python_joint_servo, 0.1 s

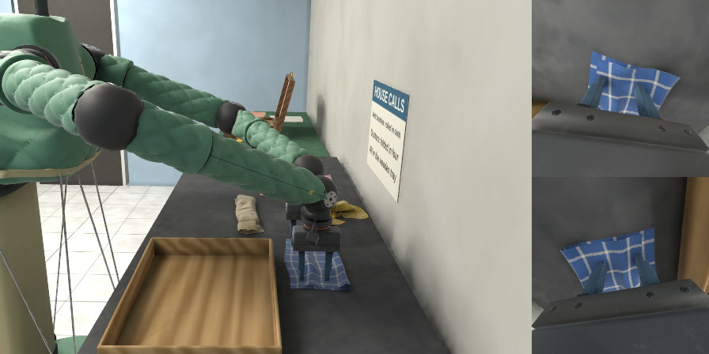R joints 90 51 -115 86 91 -65 -55, 844 -415 865, 0 0 -100, -100 -1 0, 50. L joints 72 2 -87 67 72 -84 -24, 835 -220 865, 0 0 -100, 100 1 0, 53. Torso joints 758. Base. Camera 720 -1458 1431, 0 96 -29, 100 0 2
right.servo_j([1.569, 0.886, -2.001, 1.500, 1.594, -1.134, -0.966])
right.gripper.move(0.050)
left.servo_j([1.253, 0.028, -1.525, 1.164, 1.256, -1.471, -0.420])
left.gripper.move(0.053)
torso.move(0.758)
base.move(0.000, 0.000, 0.000)

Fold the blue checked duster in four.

right.servo_j([1.579, 0.894, -1.995, 1.511, 1.595, -1.147, -0.965])
left.servo_j([1.260, 0.033, -1.519, 1.178, 1.260, -1.483, -0.413])
left.gripper.move(0.054)
